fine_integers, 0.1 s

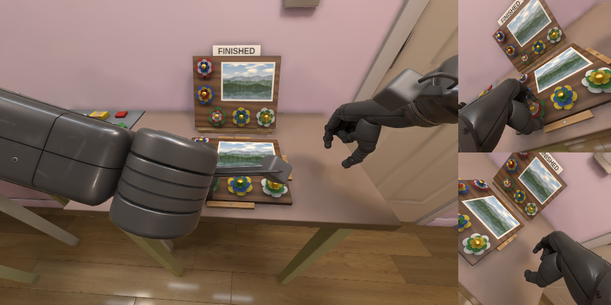R 492 -201 938, 0 0 -100, 97 24 0, 25, tips 15 19 124, 15 75 126, 6 43 74, -10 40 66, -21 39 60. L 452 61 881, 14 2 -99, -98 -12 -14, 25, tips 15 -19 124, 15 -74 125, 6 -43 74, -10 -40 66, -22 -39 60. Base. Head 3 26. Camera 239 4 1169, 73 5 -68, 5 -100 -2
49236,-20113,93840,19414,24688,14,2548,1511,1880,12424,1524,7510,12560,611,4345,7412,-992,4036,6649,-2092,3926,5992,45216,6098,88082,-22725,20100,-1342,2485,1514,-1884,12434,1530,-7400,12541,621,-4337,7397,-987,-4006,6610,-2154,-3913,5984,0,0,0,508,4487

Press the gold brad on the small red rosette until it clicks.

49238,-20112,93843,19410,24685,11,2519,1524,1888,12425,1519,7515,12557,594,4331,7343,-995,4053,6617,-2139,3927,6029,45209,6033,88082,-22682,20146,-1334,2921,1522,-1586,12434,1530,-7700,12541,616,-4410,7411,-990,-4014,6657,-2129,-3942,6008,6,-5,-1,529,4487
